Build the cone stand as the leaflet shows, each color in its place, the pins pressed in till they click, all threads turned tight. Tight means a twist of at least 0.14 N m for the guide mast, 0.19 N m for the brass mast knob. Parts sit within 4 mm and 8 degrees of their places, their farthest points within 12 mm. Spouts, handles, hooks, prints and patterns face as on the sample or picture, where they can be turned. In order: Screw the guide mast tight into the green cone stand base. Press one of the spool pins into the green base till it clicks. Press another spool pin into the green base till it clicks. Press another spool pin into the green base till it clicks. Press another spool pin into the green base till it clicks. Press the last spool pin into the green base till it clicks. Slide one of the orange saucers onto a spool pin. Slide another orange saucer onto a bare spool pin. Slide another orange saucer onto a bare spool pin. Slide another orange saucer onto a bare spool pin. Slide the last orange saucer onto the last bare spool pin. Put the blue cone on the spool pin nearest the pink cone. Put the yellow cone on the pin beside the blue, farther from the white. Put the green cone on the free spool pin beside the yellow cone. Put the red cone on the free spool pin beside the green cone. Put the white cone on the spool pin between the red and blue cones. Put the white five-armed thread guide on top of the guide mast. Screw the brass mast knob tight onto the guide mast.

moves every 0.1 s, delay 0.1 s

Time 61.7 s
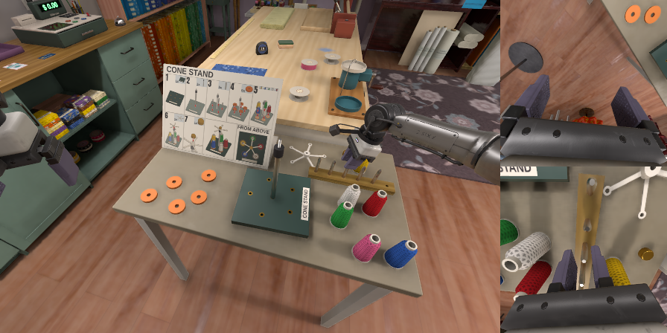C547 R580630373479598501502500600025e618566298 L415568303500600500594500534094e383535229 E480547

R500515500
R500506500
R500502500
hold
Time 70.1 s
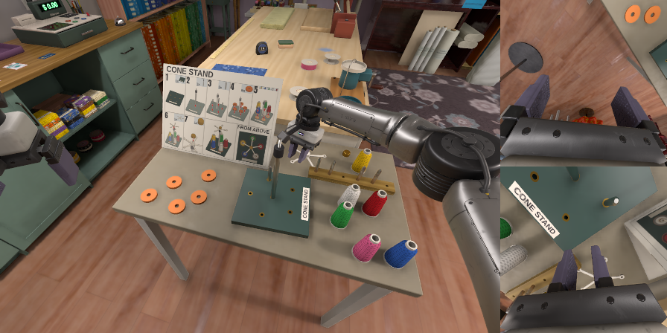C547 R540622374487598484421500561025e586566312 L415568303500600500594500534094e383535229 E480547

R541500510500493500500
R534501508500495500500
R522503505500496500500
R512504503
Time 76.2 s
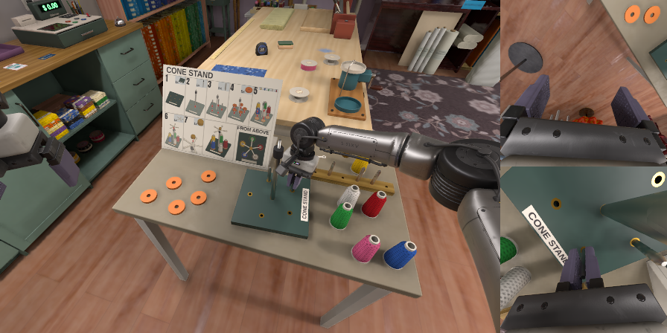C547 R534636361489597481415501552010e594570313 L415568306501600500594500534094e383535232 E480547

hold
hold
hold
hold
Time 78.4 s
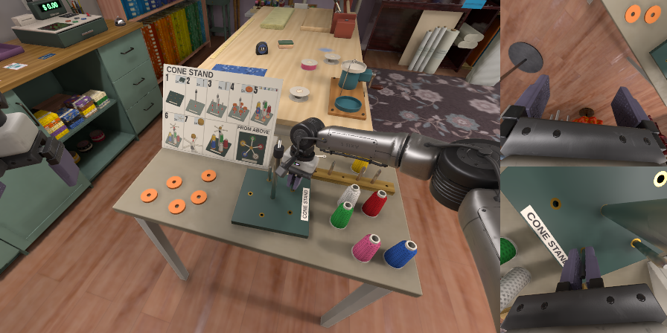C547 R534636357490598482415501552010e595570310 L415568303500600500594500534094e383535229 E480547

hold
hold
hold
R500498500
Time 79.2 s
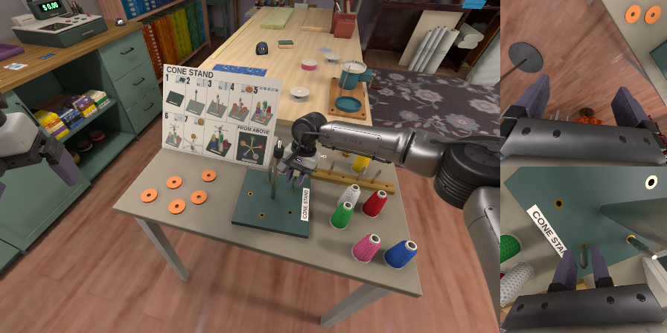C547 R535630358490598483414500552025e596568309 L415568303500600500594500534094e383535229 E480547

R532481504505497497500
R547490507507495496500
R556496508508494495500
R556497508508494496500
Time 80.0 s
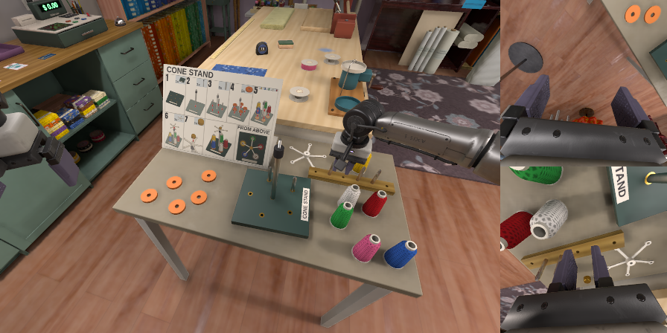C547 R572622366501600502408500539025e618563301 L415568306500600500594500534094e383535232 E480547

R555499508508495497500
R553499508508495497500
R546500507507495497500
R536501505506496498500
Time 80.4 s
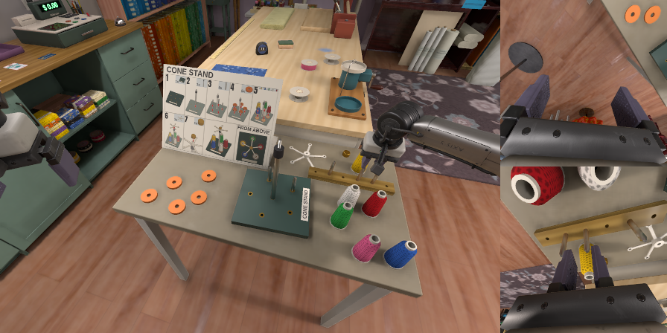C547 R595622369505599514405500531025e629564292 L415568306500600500594500534094e383535232 E480547

R524503503504498499500
R515504502503499499500
hold
hold
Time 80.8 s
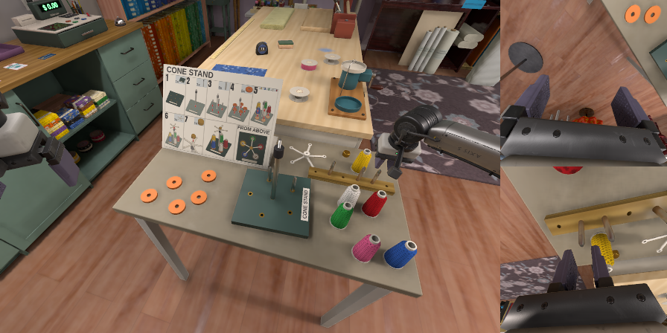C547 R604623370506598520404500528025e634566287 L415568306500600500594500534094e383535232 E480547

hold
R500509501
R500518500
R500527500e497504503
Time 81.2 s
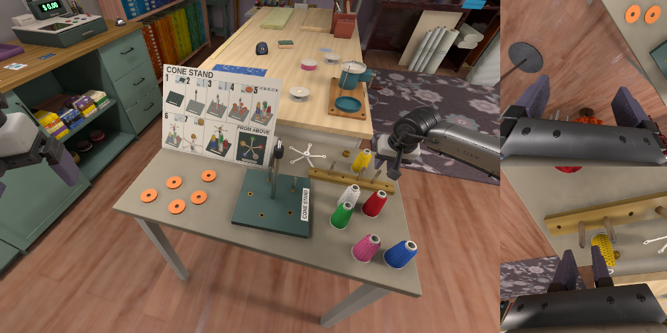C547 R604626371506598520404500528025e634566288 L415568306500600500594500534094e383535232 E480547

R500528500e497504503
R500523500501499500500
R500516499
R500508499500500500500
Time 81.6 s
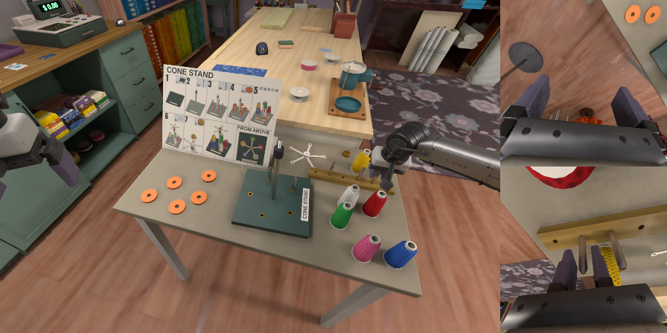C547 R604636370506598521404500528025e633569289 L415568306500600500594500534094e383535232 E480547

hold
hold
R500500500500500500475
hold
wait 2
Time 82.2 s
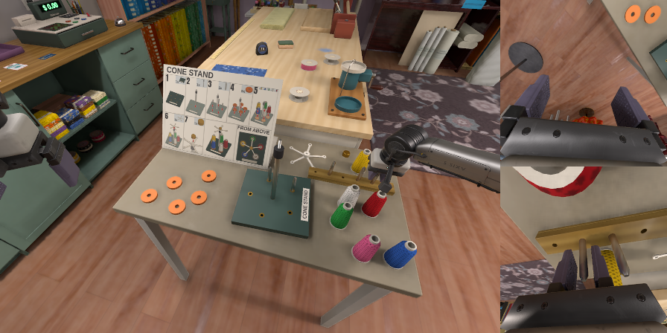C547 R604637370506598520404500528025e633569289 L415568306500600500594500534094e383535232 E480547

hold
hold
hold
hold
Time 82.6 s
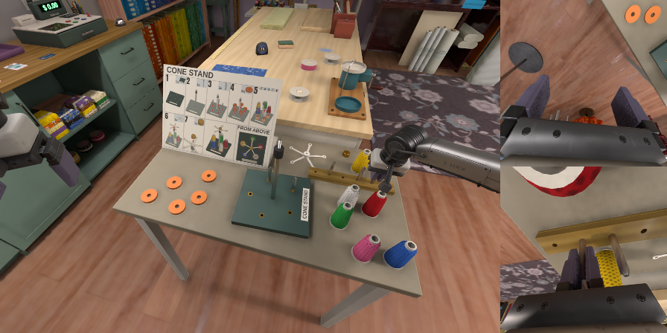C547 R604637370506598520404500528010e633569289 L415568306500600500594500534094e383535232 E480547

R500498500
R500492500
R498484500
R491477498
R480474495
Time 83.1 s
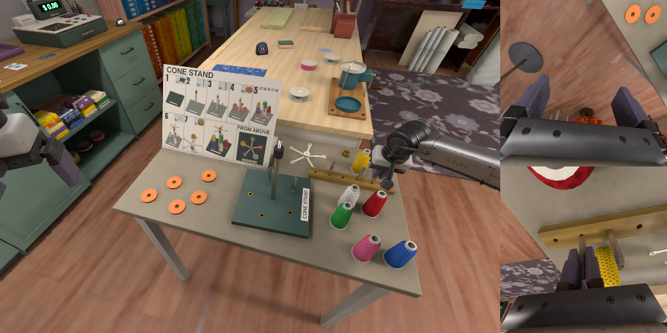C547 R603633370506598520404500528010e633569289 L415568306500600500594500534094e383535232 E480547

R466478491
R455486488
R448492487e487492512
R447496488e483491515
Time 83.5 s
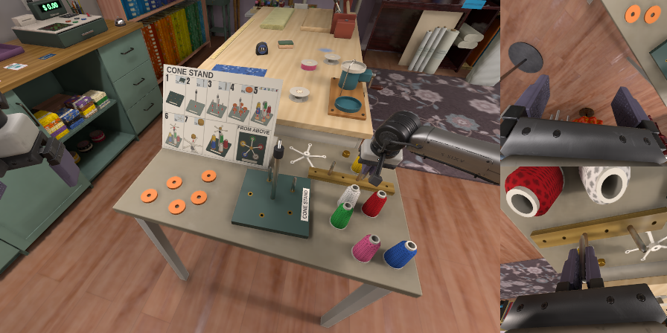C547 R588625366506598520404500528010e632566290 L415568306500600500594500534094e383535232 E480547

R447498488
R447500487
R448501485 L500500500
R449502482
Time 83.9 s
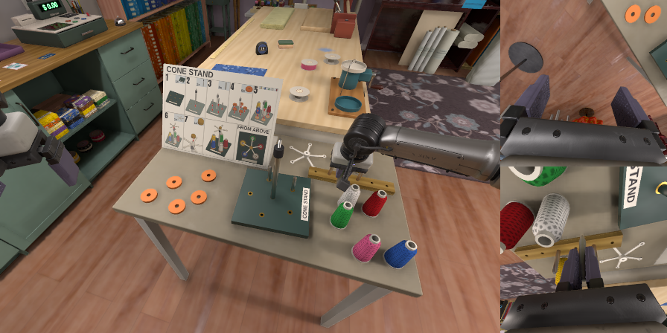C547 R566624358506598520404500528010e624563293 L415568303500600500594500534094e383535229 E480547

R452503477e479494514
R454503472
R457505470
R460508470
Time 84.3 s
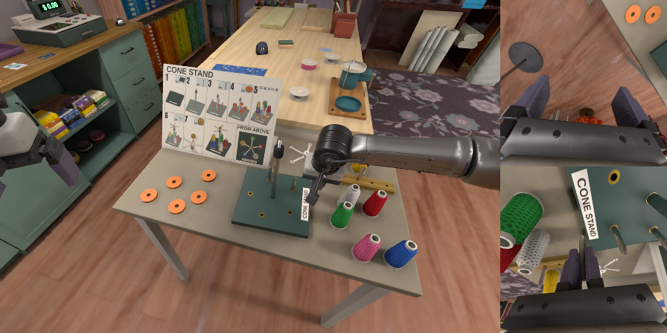C547 R547625348506598521404500528010e615561300 L415568303500600500594500534094e383535229 E480547

R465509475
R470509481
R478508488
R486506493
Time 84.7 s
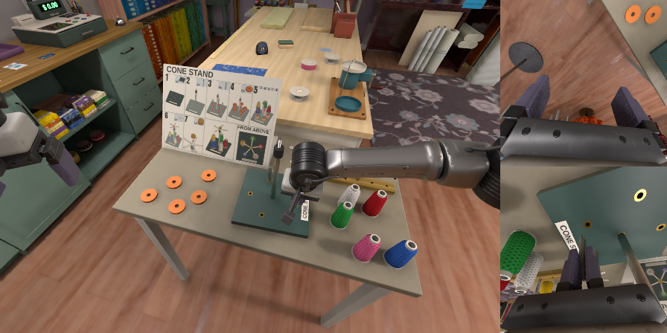C547 R533629338506598520404500528010e606562305 L415568303500600500594500534094e383535229 E480547

R494503498e496498502
Re497496501
hold
hold
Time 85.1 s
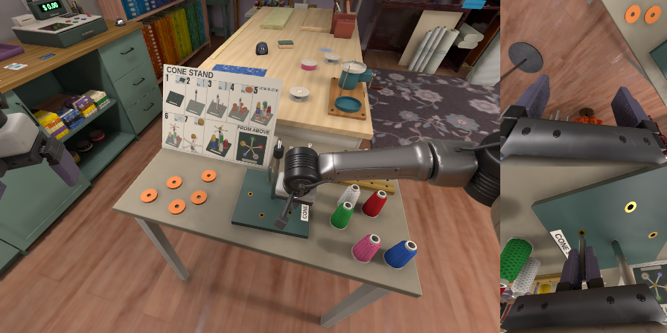C547 R530630340506598520404500528010e603562309 L415568306500600500594500534094e383535232 E480547

hold
R501502501
R502504503
R502505503
R501505502500500501500
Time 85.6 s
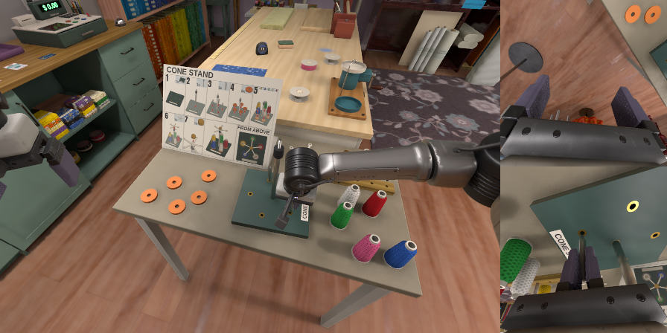C547 R531631341506598520404500528010e603562309 L415568306500600500594500534094e383535232 E480547

R500506501
R500506500
R500506500
R500506500
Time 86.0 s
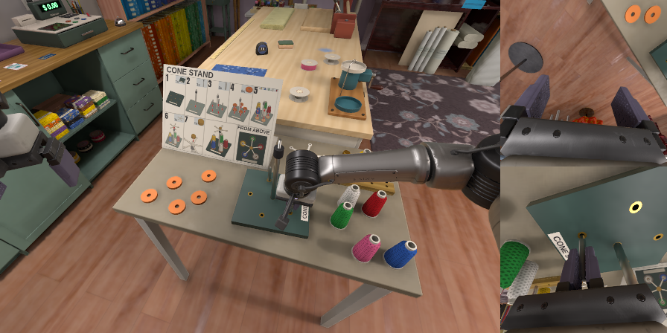C547 R531634342505598520404499528010e603564309 L415568306500600500594500534094e383535232 E480547

R500506500
R500507500
R500509500
R500510500
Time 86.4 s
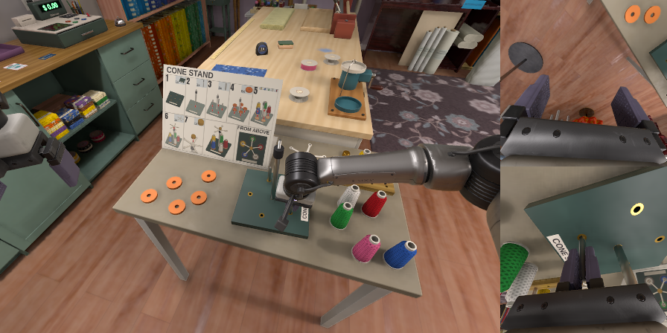C547 R531635341505598520404500528010e603565310 L415568306500600500594500534094e383535232 E480547

R500511500
R500513500
R500515500
R500517500
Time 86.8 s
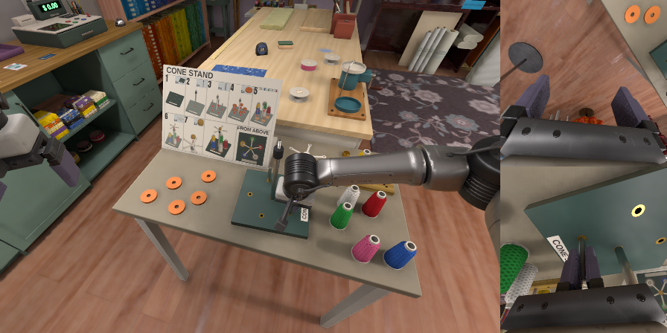C547 R531636341506598520404500528010e602565310 L415568306500600500594500534094e383535232 E480547

R500519500
R499500499500500500500
R500499499 L499500499
hold
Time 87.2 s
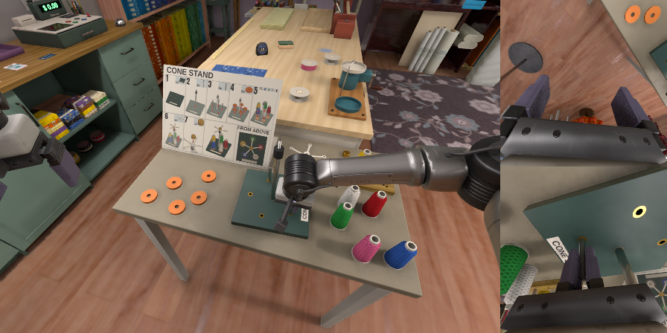C547 R531636341506598520404500528010e602566310 L415569306500600500594500534094e383535232 E480547

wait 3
R500499501
R501501501501500500500
R501504501
R501506501
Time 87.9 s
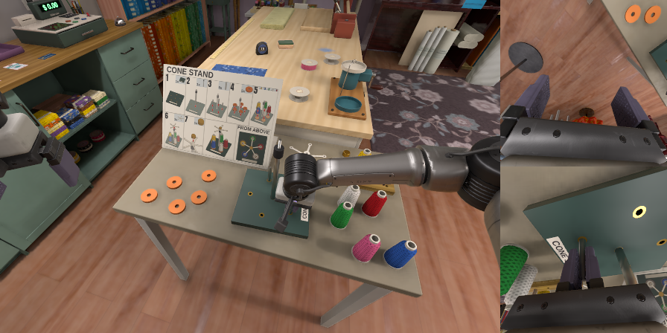C547 R531636341506598520404500528010e603566310 L415568306500600500594500534094e383535232 E480547

R500509501
R500511501
R501514501
R501516501
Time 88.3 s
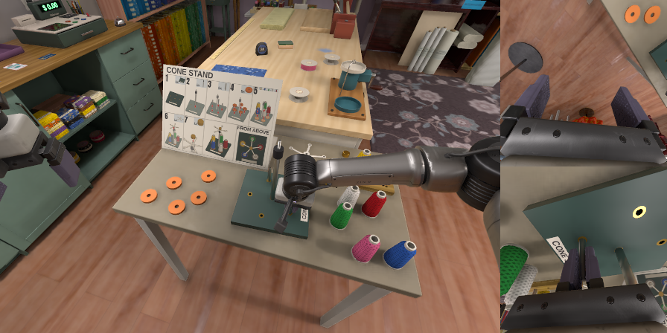C547 R531636341506598520404500528010e602566310 L415569306500600500594500534094e383535232 E480547

R501519501
R501521501
R501522500
R500501499500500500500 L499500499
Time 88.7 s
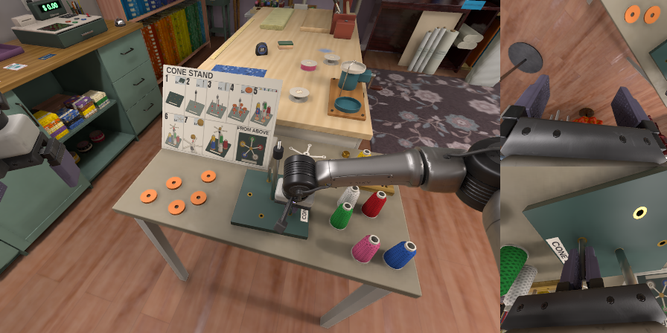C547 R530637341506598519404500528010e602566310 L415569306501600500594499534094e383535232 E480547

R500501500
hold
hold
hold
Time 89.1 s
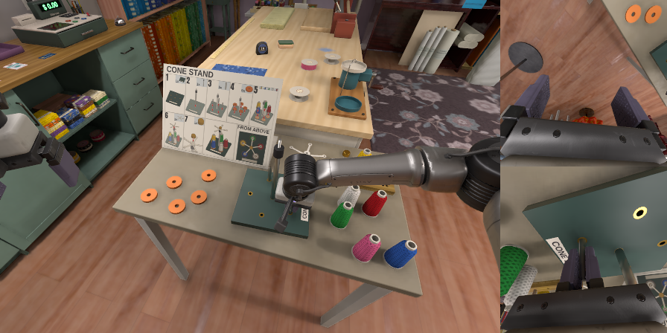C547 R531637338506598519404500528010e602566307 L415568303500600500594500534094e383535229 E480547

hold
R501500501501500500500
R501499501
hold
hold
R501499501501500500515
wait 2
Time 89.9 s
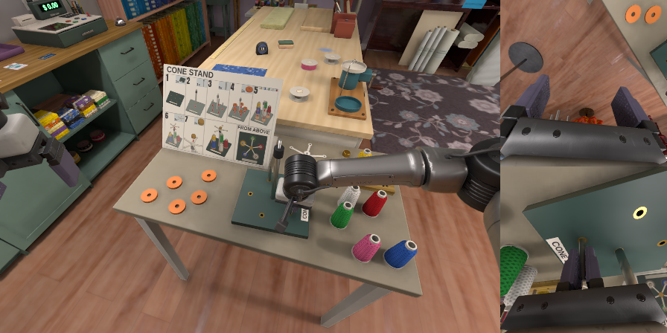C547 R531637341506598520404500528010e603566310 L415568306500600500594500534094e383535232 E480547

hold
hold
R500500500500500500500
hold
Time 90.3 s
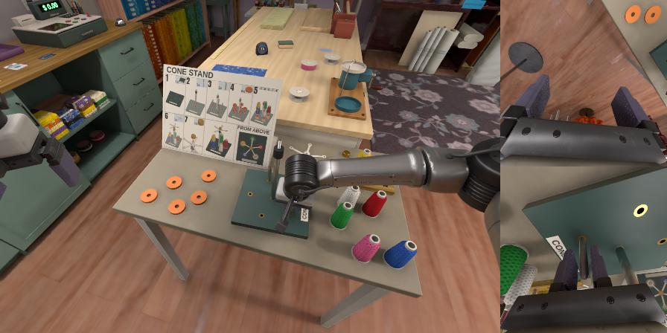C547 R531636342506598521404500528025e603566310 L415568306500600500594500534094e383535232 E480547

hold
R500496500
R500488500
R502478502
